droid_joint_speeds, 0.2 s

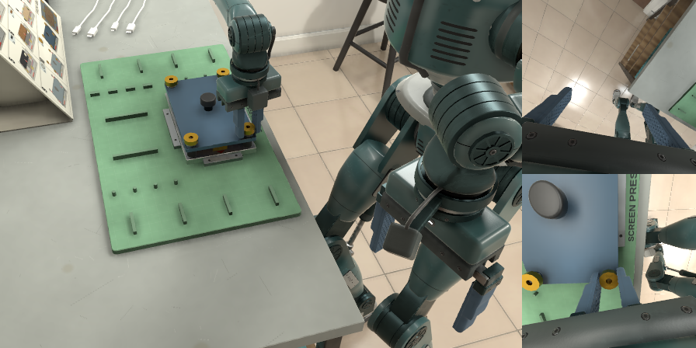R joints 57 56 -73 131 -111 93 -11, 325 -198 64, 0 0 -100, -99 13 0, 25. L joints 124 53 -110 83 -71 100 -152, 489 343 319, 0 0 -100, 0 -100 0, 110. Torso joints 385. Base. Camera 864 553 842, -44 -57 -70, -81 58 3

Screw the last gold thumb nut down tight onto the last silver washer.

[-0.19, -0.03, 0.21, 0.00, -0.06, 0.11, 2.05, 1.00, 0.00, 0.00, 0.00, 0.00, 0.00, 0.00, 0.00, 0.00, 0.000, 0.000, 0.000, 0.00]
